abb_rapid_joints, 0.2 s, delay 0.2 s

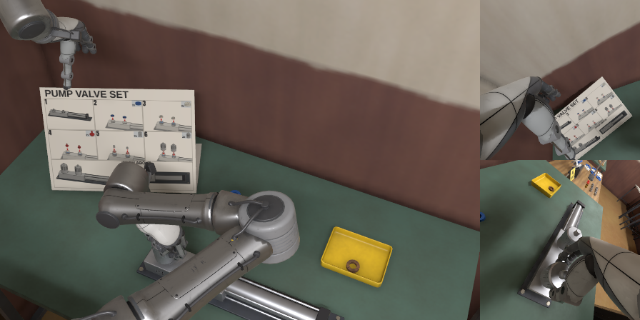R joints 75 63 -82 133 88 -98 -164, 492 -235 114, 10 26 -96, -34 -90 -28, 49, tips 13 19 134, 26 84 135, 6 84 135, -11 47 60. L joints 113 33 -69 62 -101 88 -127, 695 -44 480, 0 0 -100, -100 0 0, 104, tips 9 10 133, 25 -112 135, 6 -113 135, -11 -113 131. Torso joints 730. Camera -149 -529 1227, 64 10 -76, 15 -99 -1
T_ROB_R: MoveAbsJ [75.3,63.1,-81.9,133.2,87.7,-98.0,-163.5], vmax, fine, tool0;
T_ROB_R: g_MoveTo 49.2;
T_ROB_R: Set_thumb [13.3,18.5,133.9];
T_ROB_R: Set_index [26.5,84.2,135.4];
T_ROB_R: Set_middle [6.2,83.6,135.2];
T_ROB_R: Set_ring [-10.7,46.6,60.4];
T_ROB_L: MoveAbsJ [112.8,33.0,-69.0,61.8,-101.1,87.9,-127.1], vmax, fine, tool0;
T_ROB_L: g_MoveTo 103.7;
T_ROB_L: Set_thumb [8.8,9.9,133.1];
T_ROB_L: Set_index [24.9,-112.5,134.8];
T_ROB_L: Set_middle [6.5,-112.6,135.3];
T_ROB_L: Set_ring [-11.4,-113.3,131.3];
Set_torso [729.6];

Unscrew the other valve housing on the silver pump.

T_ROB_R: MoveAbsJ [76.1,63.8,-81.1,132.1,92.2,-96.2,-154.5], vmax, fine, tool0;
T_ROB_R: g_MoveTo 52.4;
T_ROB_R: Set_thumb [13.1,16.8,132.9];
T_ROB_R: Set_index [26.6,86.0,135.4];
T_ROB_R: Set_middle [6.2,85.5,135.3];
T_ROB_R: Set_ring [-10.7,46.7,60.4];
T_ROB_L: MoveAbsJ [113.2,32.9,-68.9,61.1,-100.9,88.2,-127.6], vmax, fine, tool0;
Set_torso [724.2];
